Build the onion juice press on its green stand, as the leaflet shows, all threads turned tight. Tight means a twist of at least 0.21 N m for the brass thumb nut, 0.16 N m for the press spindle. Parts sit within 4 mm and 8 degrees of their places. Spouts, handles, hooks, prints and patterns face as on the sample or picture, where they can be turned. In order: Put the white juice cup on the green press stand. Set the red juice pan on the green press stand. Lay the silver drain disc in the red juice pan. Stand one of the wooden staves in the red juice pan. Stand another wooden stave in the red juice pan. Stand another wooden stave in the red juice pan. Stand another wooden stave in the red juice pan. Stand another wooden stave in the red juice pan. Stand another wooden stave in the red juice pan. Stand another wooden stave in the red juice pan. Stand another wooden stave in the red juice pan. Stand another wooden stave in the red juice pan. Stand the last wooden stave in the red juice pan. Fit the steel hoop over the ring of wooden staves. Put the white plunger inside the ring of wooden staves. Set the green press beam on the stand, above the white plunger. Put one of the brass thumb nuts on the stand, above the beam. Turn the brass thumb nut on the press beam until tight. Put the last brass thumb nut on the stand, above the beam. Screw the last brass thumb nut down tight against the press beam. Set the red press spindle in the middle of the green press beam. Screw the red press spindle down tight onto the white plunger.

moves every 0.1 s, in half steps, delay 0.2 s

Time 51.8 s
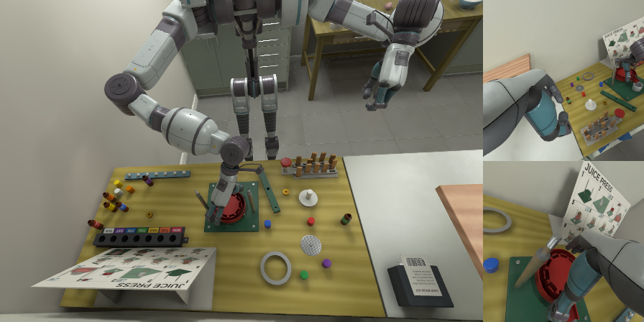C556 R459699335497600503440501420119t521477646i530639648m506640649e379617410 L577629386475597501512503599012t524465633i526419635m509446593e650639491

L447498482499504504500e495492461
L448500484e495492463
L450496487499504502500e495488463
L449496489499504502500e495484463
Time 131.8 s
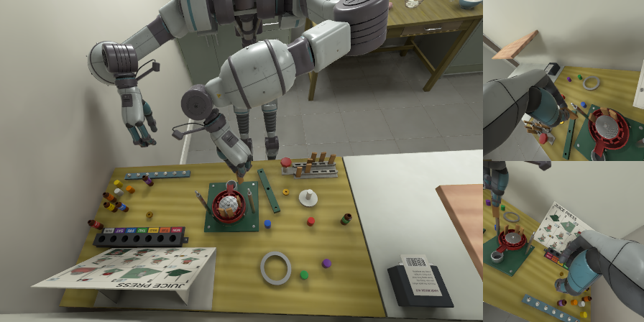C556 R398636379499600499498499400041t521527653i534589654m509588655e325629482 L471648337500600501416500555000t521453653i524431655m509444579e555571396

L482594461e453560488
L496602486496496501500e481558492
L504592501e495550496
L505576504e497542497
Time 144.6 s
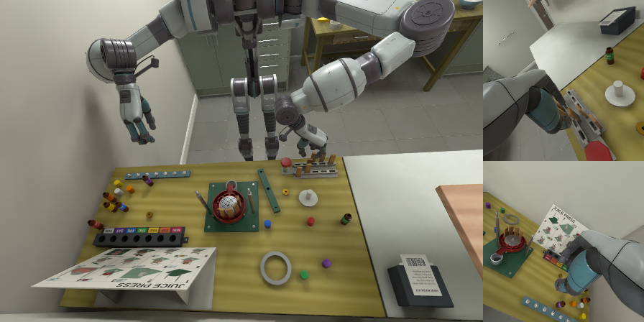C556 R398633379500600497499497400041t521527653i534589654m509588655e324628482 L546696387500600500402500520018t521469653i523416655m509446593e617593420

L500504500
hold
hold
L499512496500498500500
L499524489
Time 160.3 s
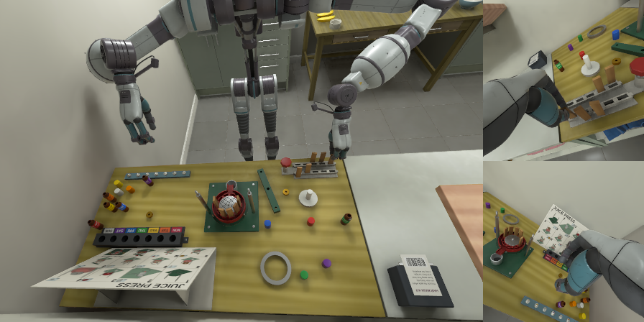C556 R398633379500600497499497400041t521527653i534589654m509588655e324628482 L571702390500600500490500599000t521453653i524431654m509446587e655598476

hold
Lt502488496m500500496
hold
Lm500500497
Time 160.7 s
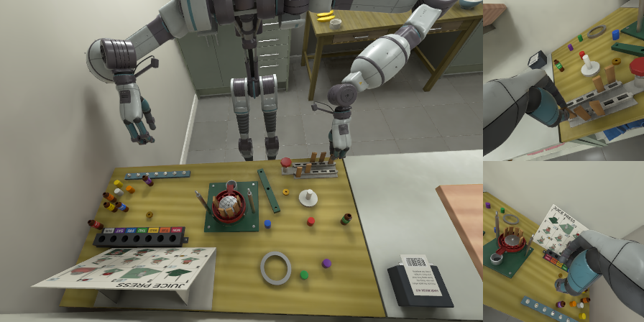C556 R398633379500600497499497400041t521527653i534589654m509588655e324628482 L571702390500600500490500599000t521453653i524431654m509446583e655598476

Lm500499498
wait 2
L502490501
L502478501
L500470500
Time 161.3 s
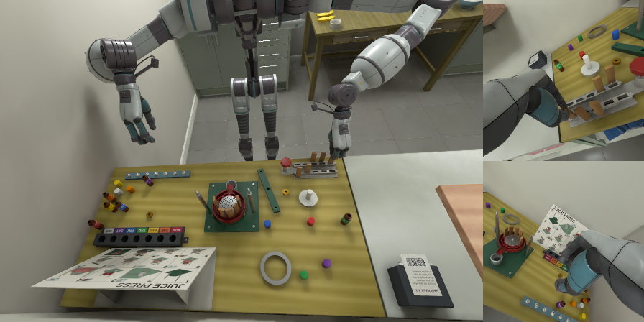C556 R398633379500600497499497400041t521527653i534589654m509588655e324628482 L571702390500600500490500599000t521453653i524431654m509445580e655598477

L499466502e503486509
L499460502502500501500
L498448499
L497424497
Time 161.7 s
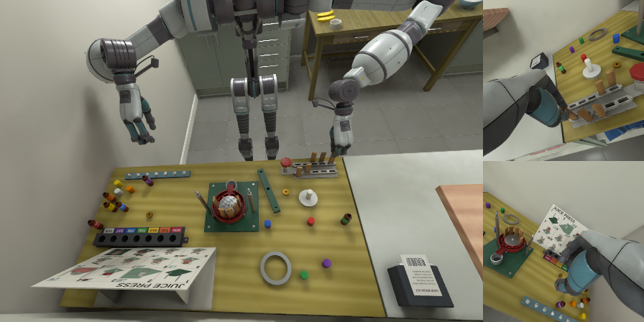C556 R398633379500600497499497400041t521527653i534589654m509588655e324628482 L571694390500600500490500599000t521453653i524431654m509445580e656596480

L487402494500502500500
L460404481500508500500
L431422466500516500500e478464435
L406450451501522498500
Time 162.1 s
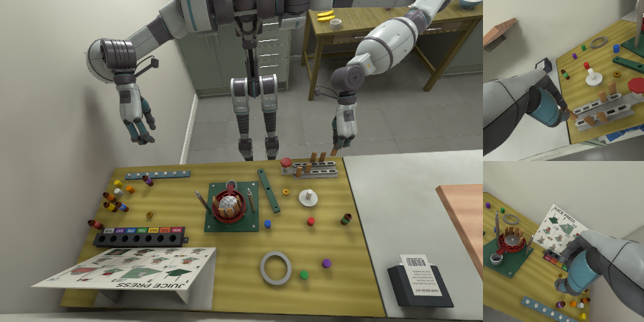C556 R398633380500600497499497400041t521527653i534589654m509588655e324628482 L568676388500600500492500600000t521453653i524431654m509445579e657593482

L392470442500524500500
L386484442502524501500
L387482445500524500500e438470387
L389478445499524502500e434468394
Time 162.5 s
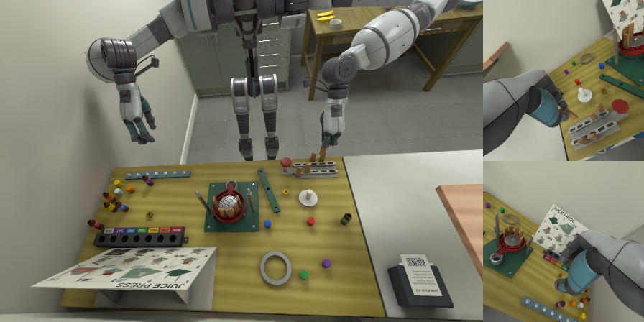C556 R398634379499600497499497400041t521527653i534589654m509588655e324628482 L549669379500600500507500600000t521453653i524431654m509445579e648586458

L390480448499524502500e432472402
L388484447499524502500e428478407
L390482444498524501500e424480414
L390480444498526501500e419480421
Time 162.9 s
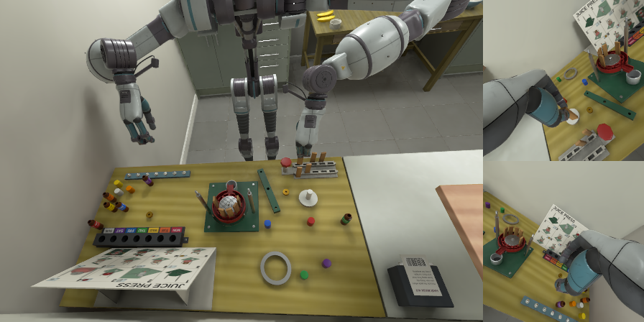C556 R398633380499600497499497400041t521527653i534589654m509588655e324628482 L522664366500600501527499596000t521453653i524431654m509445579e632579436

L389484445499526502500e416484424
L389482445499524502500e415486430
L391482446499524502500e413488434
L392482444498524501500e410490439
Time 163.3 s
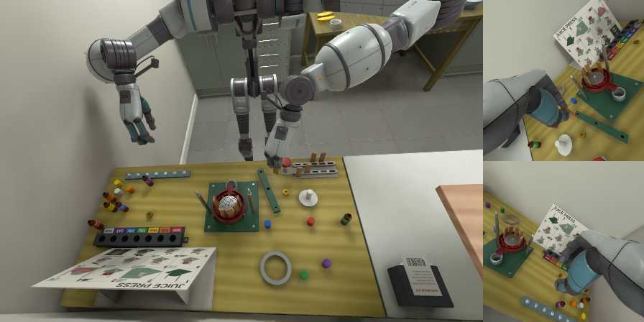C556 R398633379499600497499497400041t521527653i534589654m509588655e325628482 L501661355500600501542499591000t521453653i524431654m509445579e614575419

L392484444498524501500e408494445
L390480444498524501500e404496450
L390482444499524502500e404502452
L392496444499524502500e401516453
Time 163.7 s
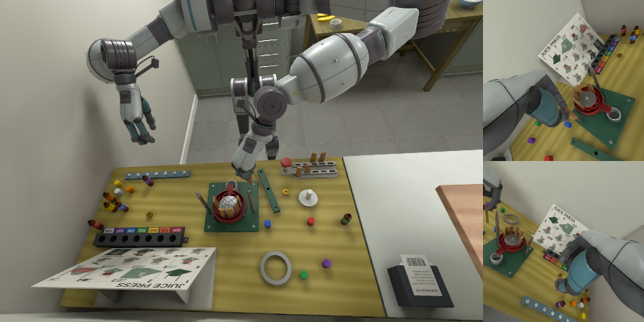C556 R398633379499600497499497400041t521527653i534589654m509588655e324628482 L474656342501600500560499580000t521453653i524431654m509445579e593572407

L397512446498522501500e403528460
L423546458498518501500e423542470
L454580473498512501500e448556478
L483592487e473558486
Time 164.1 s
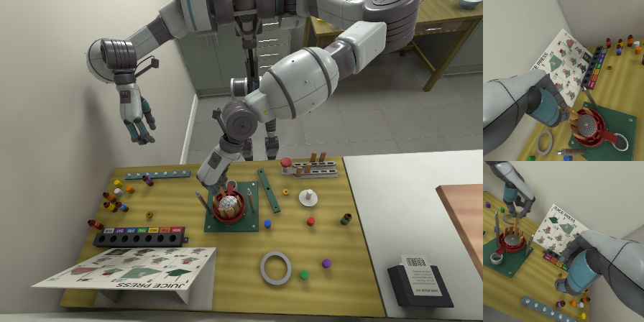C556 R398633379499600497499497400041t521527653i534589654m509588655e324628482 L454657332501600501571499570000t521453653i524431654m509445579e573577398

L500578494e490544493
L505556497
L503544503
L501522502
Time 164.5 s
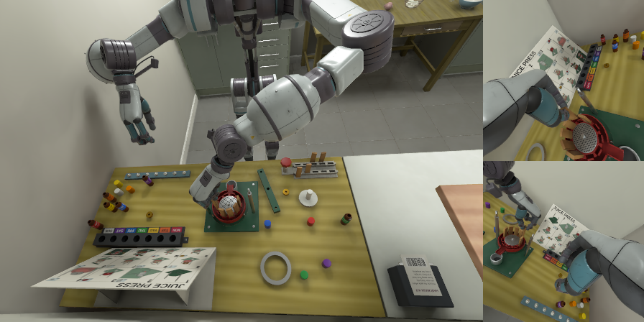C556 R398633379500600497499497400041t521527653i534589654m509588655e324628482 L450675330500600500574500568000t521453653i524431654m509445579e568587396

hold
hold
hold
L501502498
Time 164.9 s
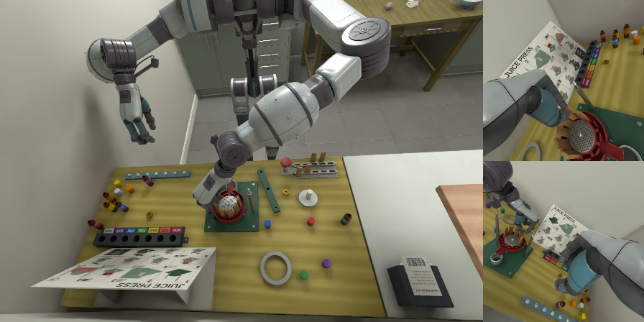C556 R398633379500600497499497400041t521527653i534589654m509588655e324628482 L450678330500600500573500568000t521453653i524431654m509445579e568589396

L500506500
L498510499500502500500
L498512499
L498512499500502500500
L499512502
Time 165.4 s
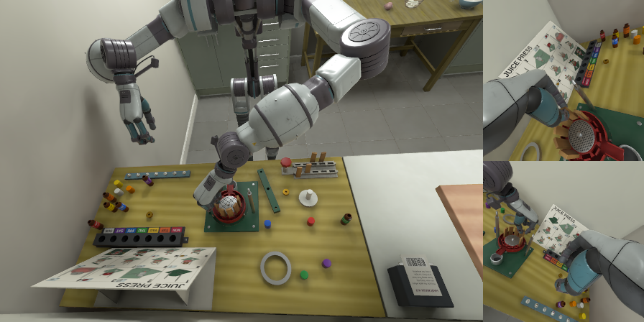C556 R398633379500600497499497400041t521527653i534589654m509588655e324628482 L450680330500600500574500567000t521453653i524431654m509445579e568590396

L502512501
L502512501
L500512500
L500512500
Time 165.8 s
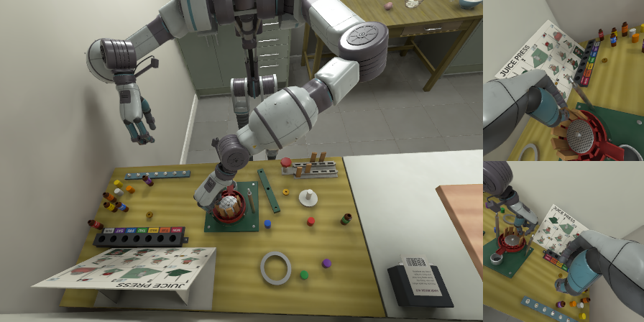C556 R398633379500600497499497400041t521527653i534589654m509588655e324628482 L450682330500600500574500567000t521453653i524431654m509445579e568592396

L501510498
L501512498
L500512500e496500499
hold
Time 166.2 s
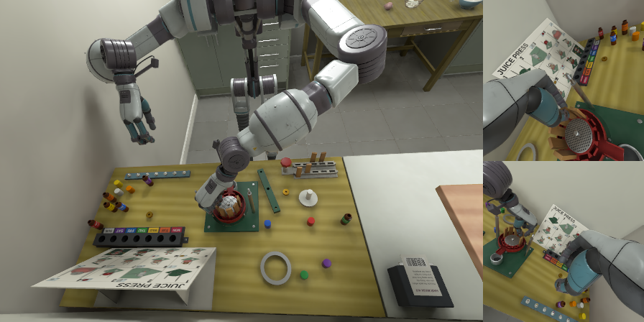C556 R398633379500600497499497400041t521527653i534589654m509588655e324628482 L450684330500600500574500567000t521453653i524431654m509445579e568594395

L500496500
L501492498
L501494498
hold
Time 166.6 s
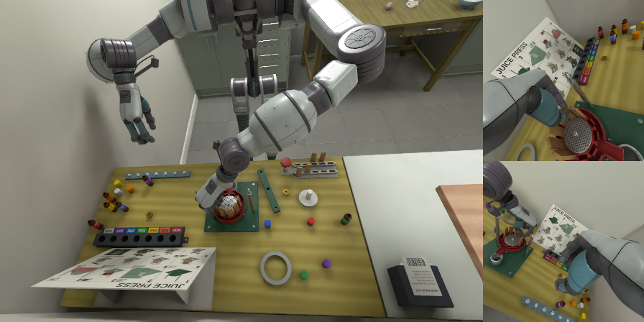C556 R398633380500600497499497400041t521527653i534589654m509588655e324628482 L450684330500600500574500567000t521453653i524431654m509445579e567593395

hold
hold
L500496500
L500498500
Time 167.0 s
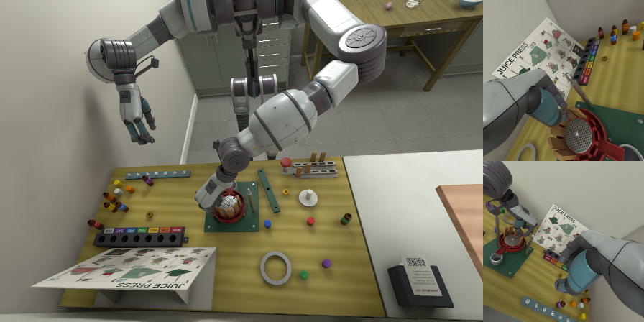C556 R398633379500600497499497400041t521527653i534589654m509588655e324628482 L450684330500600500574500567000t521453653i524431654m509445579e567593395

L500504500
L500508500
hold
hold
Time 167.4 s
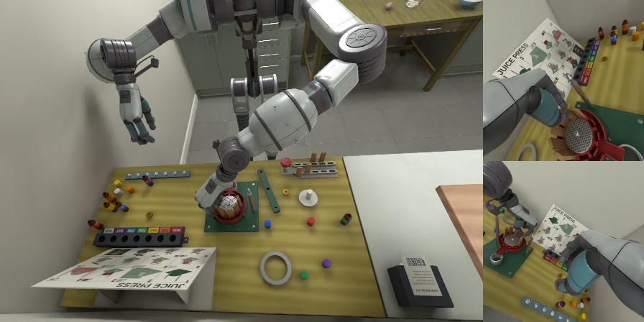C556 R398633379500600497499497400041t521527653i534589654m509588655e324628482 L450685330500600500574500567000t521453653i524431654m509445579e567593395

hold
hold
L500502500
hold
L500502500
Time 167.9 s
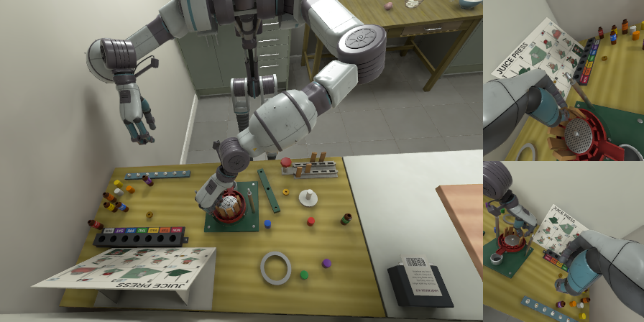C556 R398633379500600497499497400041t521527653i534589654m509588655e324628482 L450685330500600500574500567000t521453653i524431654m509445579e567593395

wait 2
Lt501493498i501507498
Lt500499500i500501500
Lt500501500i500499500
L501502498
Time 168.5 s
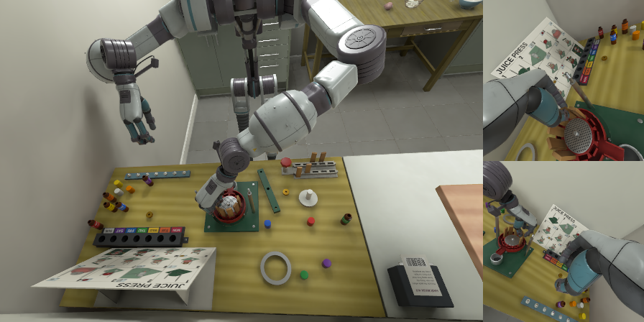C556 R398633379500600497499497400041t521527653i534589654m509588655e324628482 L450685330500600500574500567000t521453653i524430655m509445579e567593395

Lt500501500i500499500
Li500499500
Lt500503500i499497500
hold
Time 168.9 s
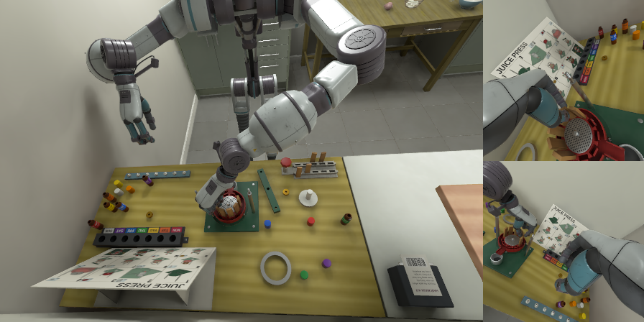C556 R398633379500600497499497400041t521527653i534589654m509588655e324628482 L450685330500600500574500567000t521455653i524429655m509445579e567593395

Li500498500m500500502
Lt501502500i500499500m500501506
Li500499500m500501505
Lt500501500m500503506
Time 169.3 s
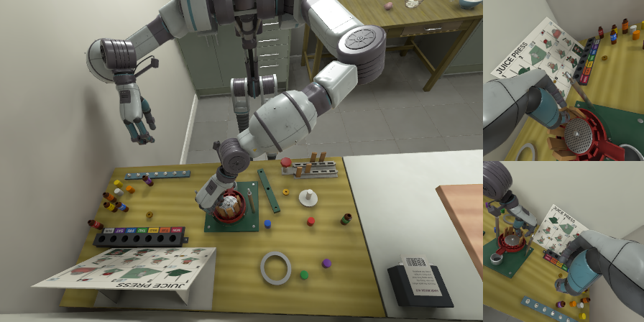C556 R398633379500600497499497400041t521527653i534589654m509588655e324628482 L450685330500600500574500567002t521458653i524426655m509445581e567593395

Li500499500m500502505
Lm500501504
Lm500500503
L500492500t500503500i499497500m500499502
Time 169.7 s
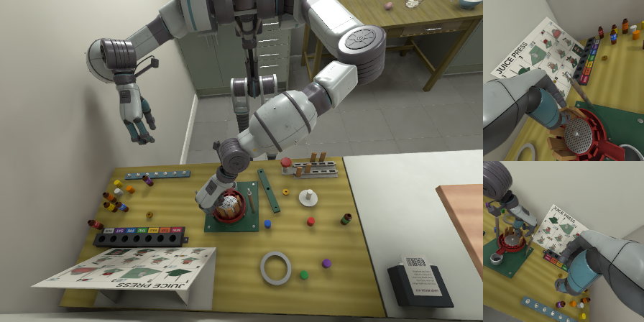C556 R398633379500600497499497400041t521527653i534589654m509588655e324628482 L450685330500600500574500567002t521459653i524425655m509448589e567593395

L500472500m500499502
L506450506500498500500
L524434524502494501500m499499502
L544444549502490501500
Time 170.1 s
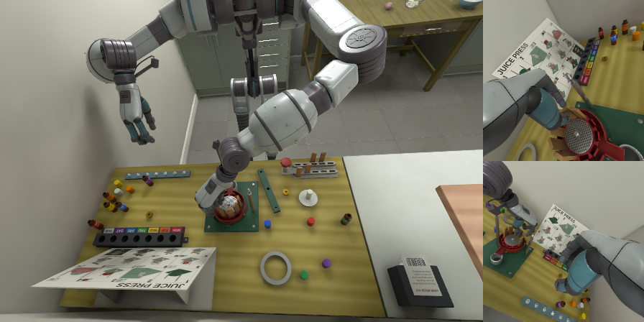C556 R398633379500600497499497400041t521527653i534589654m509588655e324628482 L450681330500600500574500567006t521461653i523422655m509447591e569590396

L567476568500486500500e578470526
L581512583500482500500e586488532
L586526589502480499500
L587526587502480499500
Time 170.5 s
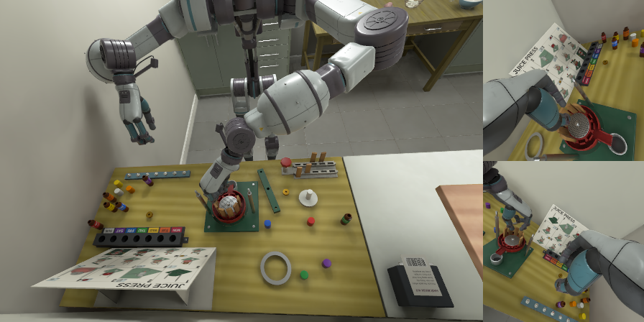C556 R398633380500600497499497400041t521527653i534589654m509588655e324628482 L461673341500600499568501573007t521462653i523422655m508446593e585585401

L590528584502482499500
L593526578502480499500e590518548
L599526574502480499500e588516554
L605526567502480499500e588518562
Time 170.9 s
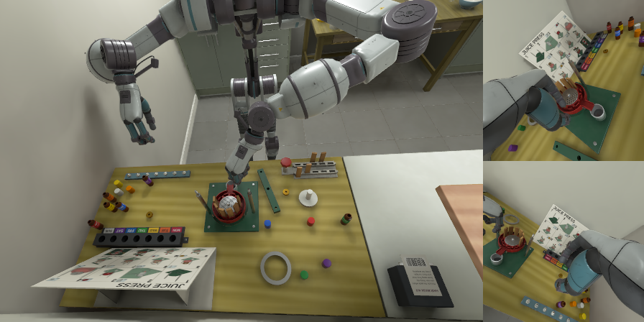C556 R398633379500600497499497400041t521527653i534589654m509588655e324628482 L480678359500600500557501582007t521462653i523422655m508446593e605589411

L609526562502480499500e588518568
L610524558501480498500e586516574
L610526556501480498500e584518582
L612522551502480499500e583516590
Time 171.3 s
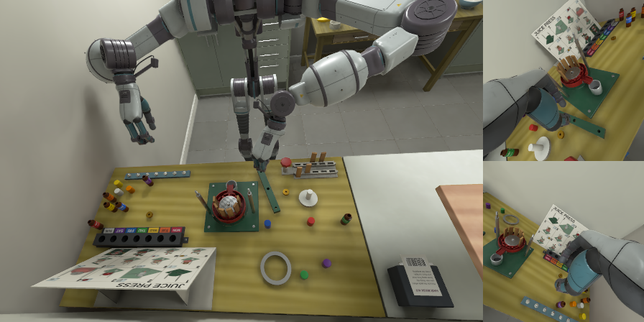C556 R398633379500600497499497400041t521527653i534589654m509588655e324628482 L502683373499600500544500590007t521462653i523422655m508446593e624593426

L615522549502480499500e579514597
L613524547502480499500e572512599
L607520539501480498500e565508601
L598520536501484498500e554508596
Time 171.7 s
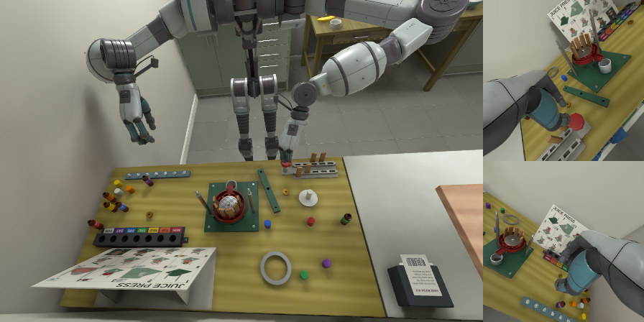C556 R398633379500600497499497400041t521527653i534589654m509588655e324628482 L529688386499600500528500596007t521462653i523422655m508446593e641596447

L583516529501486498500e543506584
L566512522501488498500e532504566
L546508514501492498500e521500548
L528508511502496501500e512500529
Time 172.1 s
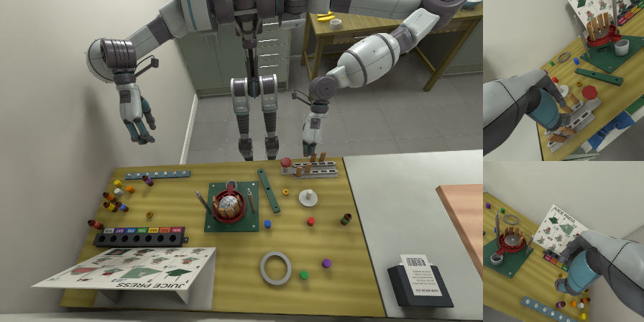C556 R398633380500600497499497400041t521527653i534589654m509588655e324628482 L546691392500600500518500598007t521462653i523422655m508446593e651598465

L513502504500498500500e506500514
hold
hold
hold
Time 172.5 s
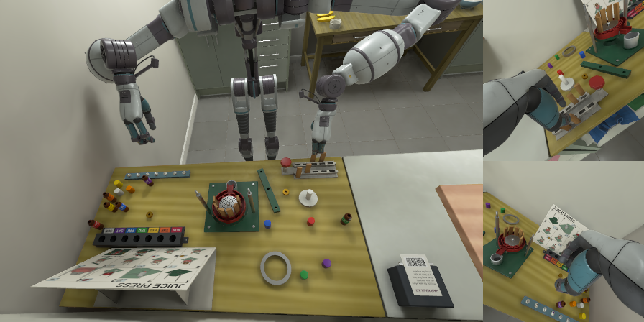C556 R398633379500600497499497400041t521527653i534589654m509588655e324628482 L551692394500600500515500599007t521462653i523422655m508446593e653598470

hold
hold
L500496500
hold
hold
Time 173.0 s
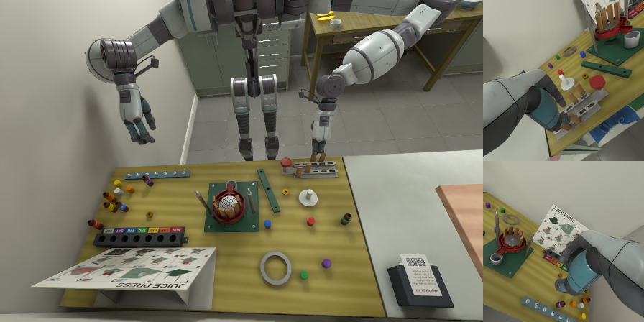C556 R398633379500600497499497400041t521527653i534589654m509588655e324628482 L551692393500600500515500599007t521462653i523422655m508446593e653598470

hold
L502512501
L505526504
L505538504
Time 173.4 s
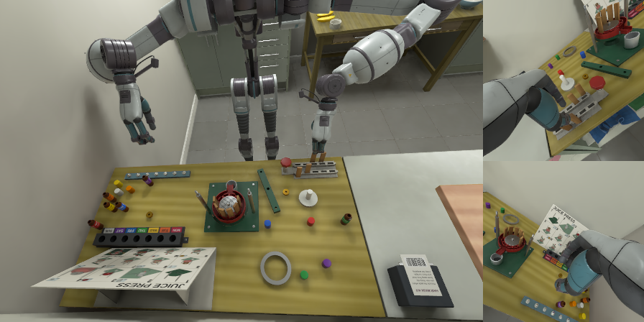C556 R398633379500600497499497400041t521527653i534589654m509588655e324628482 L551693394500600500515500599007t521462653i523422655m508446593e653598470

L503540503
L501534502
L502526501
L500514500
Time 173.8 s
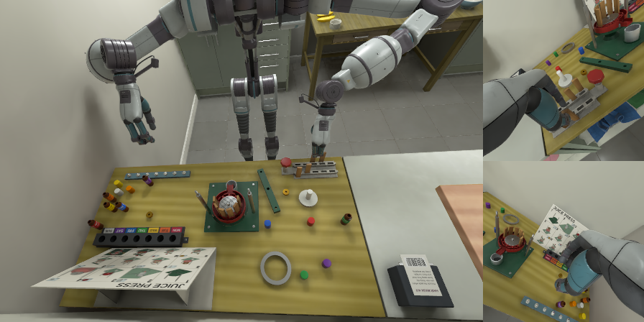C556 R398633379500600497499497400041t521527653i534589654m509588655e324628482 L552701394500600500515500599007t521462653i523422655m508446593e652601468

hold
hold
Lt500499500i500502500
Lt500496500i500505500
hold
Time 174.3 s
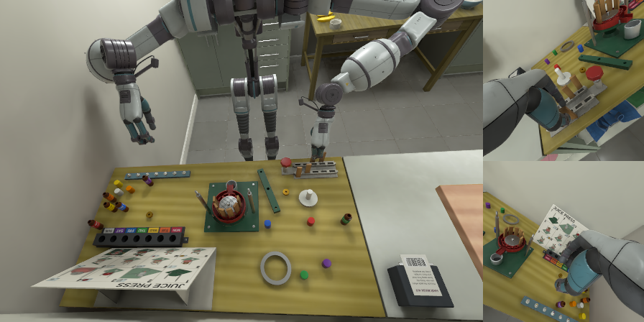C556 R398633379500600497499497400041t521527653i534589654m509588655e324628482 L552702394500600500515500599007t521462653i523422655m508446593e652602468

Lt500496500i501505500
Lt500497500i501505500
Lt500497500i501505500
Lt500497500i500505500
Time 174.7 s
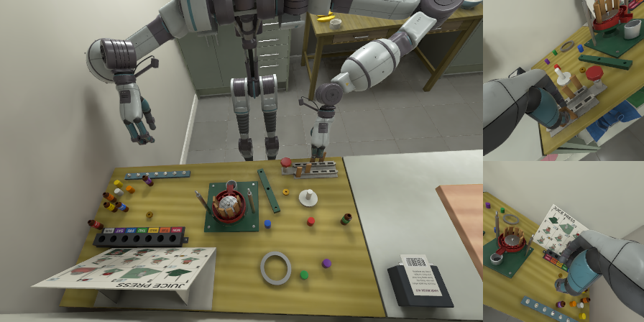C556 R398633379500600497499497400041t521527653i534589654m509588655e324628482 L552702394500600500515500599000t521457653i524428655m508446593e652602468

Lt500501500
Lt501496499i501505498m500500499
Lt501490497i502510496m501500496
Lt501485495i502512495
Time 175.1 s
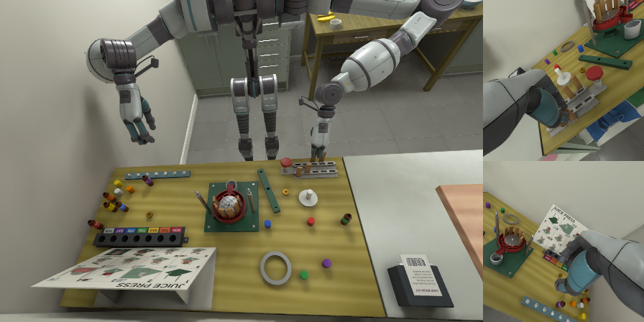C556 R398633379500600497499497400041t521527653i534589654m509588655e324628482 L552702394500600500515500599000t521457653i525432655m508446593e652602468

Lm500500496
Li502513495m500500496
Lm500500496
Lm500500496
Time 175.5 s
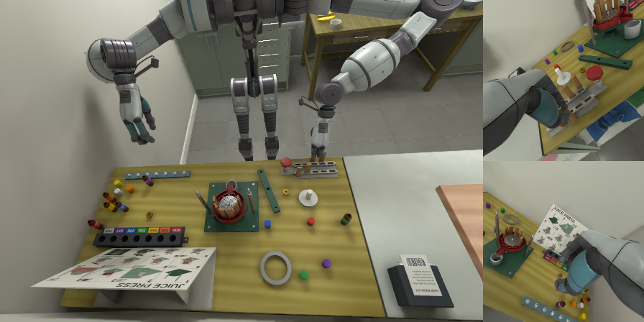C556 R398633379500600497499497400041t521527653i534589654m509588655e324628482 L552702394500600500515500599000t521454652i525432655m509446586e652602468

L500498500
L500490500t502488496m500500496
L500480500
L500472500m500499497
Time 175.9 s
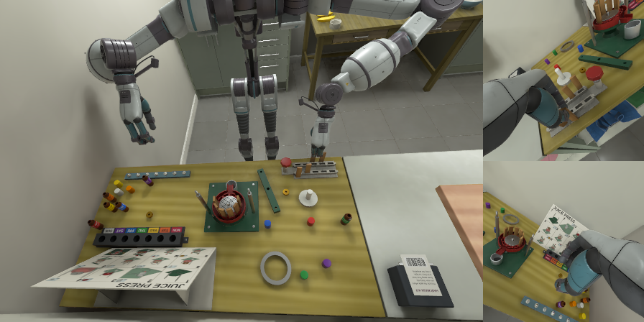C556 R398633379500600497499497400041t521527653i534589654m509588655e324628482 L552701394500600500515500599000t521454652i525432655m509446583e652601468

L501466498e502482507
L501458498m500499498
L498448499
L492430498
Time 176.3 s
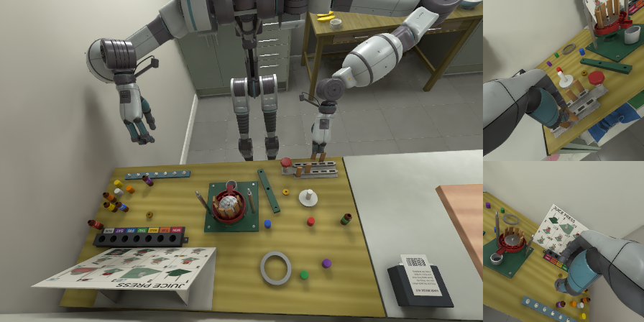C556 R398633379500600497499497400041t521527653i534589654m509588655e324628482 L552694394500600500515500599000t521454652i525432655m509445580e653598471

L481412488500504500500
L447428467501512498500e480470448
L414460447502520499500e456470397
L395480433502524501500e441476378
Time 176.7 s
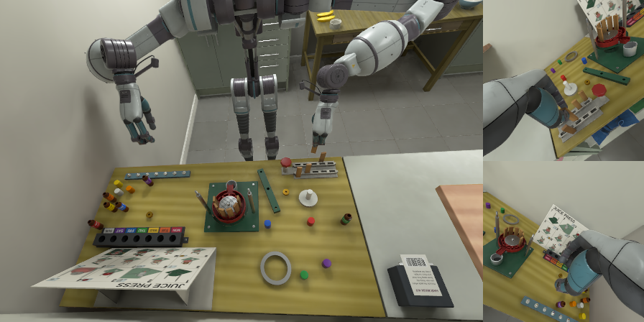C556 R398633380499600497499497400041t521527653i534589654m509588655e325628482 L544678390500600500521500598000t521454652i525432655m509445579e652594468

L392486430500524500500e435480384
L394486435500524500500e431482391
L395484439499524502500e426480400
L395488441499524502500e423484408
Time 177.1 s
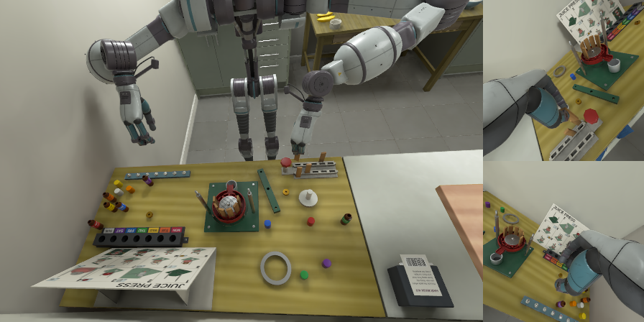C556 R398633379499600497499497400041t521527653i534589654m509588655e324628482 L522674375501600501538499592000t521454652i525432655m509445579e638588443

L394484436498524501500e419482415
L394486435498524501500e416482420
L394490435499524502500e414486424
L397488433499524502500e412488432
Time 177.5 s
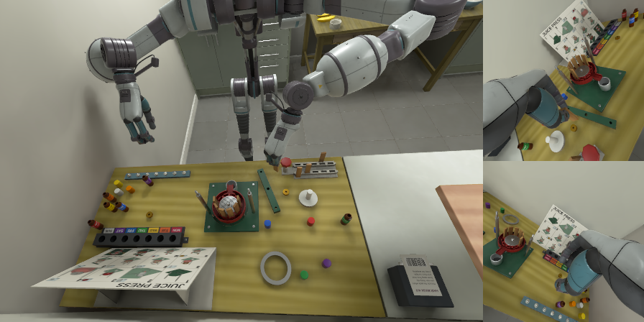C556 R398633380499600497499497400041t521527653i534589654m509588655e325628482 L499672362501600501554499584000t521454652i525432655m509445579e620584423

L398486436499524502500e410490437
L402490439498524501500e410494446
L410500446498522501500e415502451
L432518456498516501500e434514463
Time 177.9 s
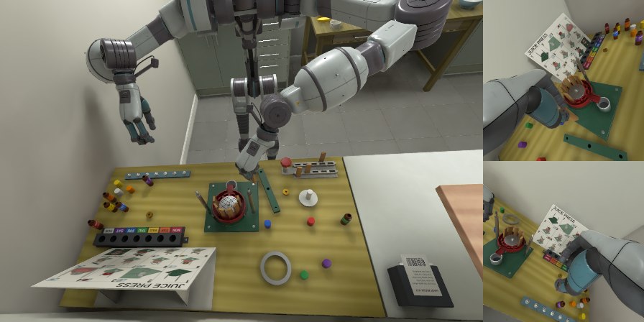C556 R398633379499600497499497400041t521527653i534589654m509588655e324628482 L477669349501600501568499573000t521454652i525432655m509445579e600582409

L456544472499510502500e456528474
L482548484
L498534493
L502520501
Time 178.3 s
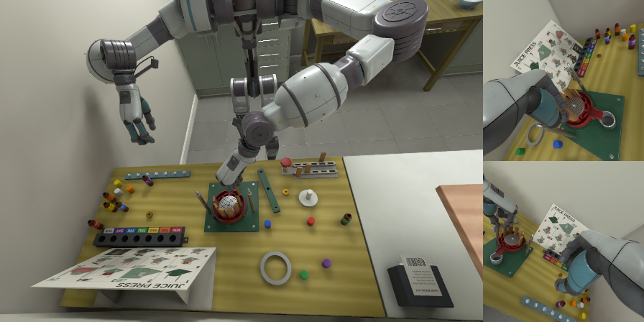C556 R398634379500600497499497400041t521527653i534589654m509588655e324628482 L468676343500600501573499568000t521454652i525432655m509445579e589585403

hold
Lt503488496
hold
hold
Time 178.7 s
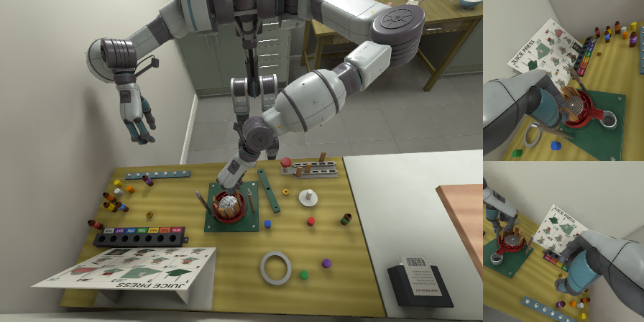C556 R398633380500600497499497400041t521527653i534589654m509588655e324628482 L468678343500600500573500568000t521454652i525432655m509445579e589587403

hold
L502502499
L502504499
hold
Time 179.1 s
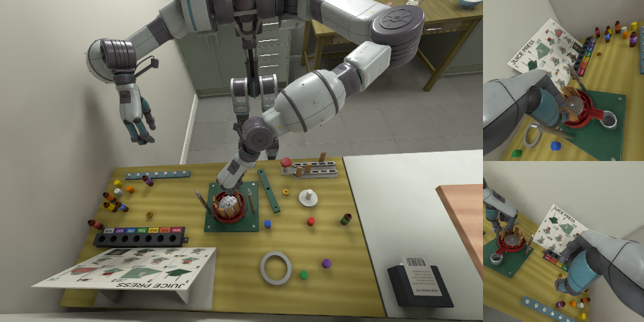C556 R398633379500600497499497400041t521527653i534589654m509588655e324628482 L468678343500600500573500569000t521454652i525432655m509445579e589587403

hold
hold
L498502501495500503500
L497504503493500504500
L497504503493500504500
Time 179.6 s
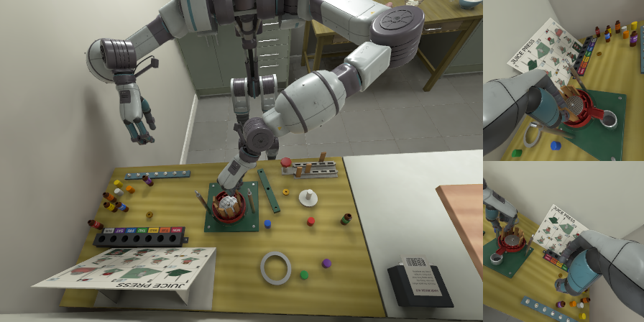C556 R398633379500600497499497400041t521527653i534589654m509588655e324628482 L468679343499600499573501569000t521454652i525432655m509445579e589588403

hold
L500500500500500500500
hold
hold
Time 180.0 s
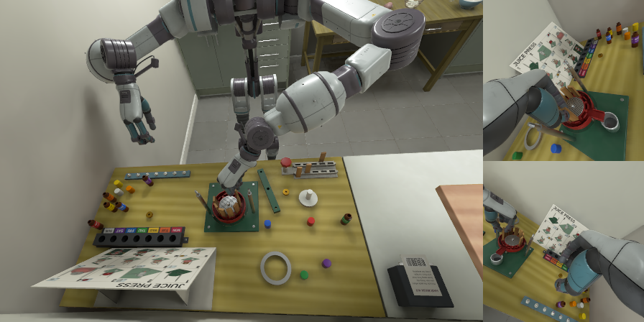C556 R398633379500600497499497400041t521527653i534589654m509588655e324628482 L468679343497600496573505569000t521454652i525432655m509445579e591590403

hold
hold
L500502500
L498506499500496500500
L498510499
